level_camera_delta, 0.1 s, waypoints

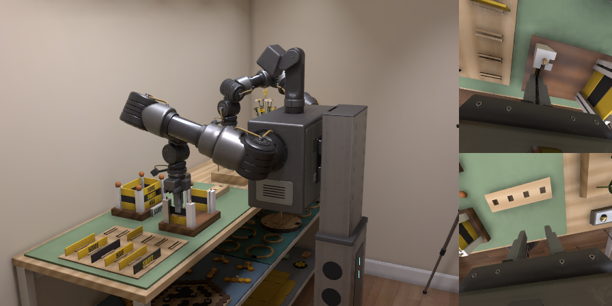R -8 537 2004, 0 100 0, 46 0 89, 37. L -192 631 1641, 1 100 0, 46 0 89, 3. Base. Camera 727, 0 25 97, 100 2 0

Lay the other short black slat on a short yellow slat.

R500500500500499500500 L500507500500500500497 B500500500
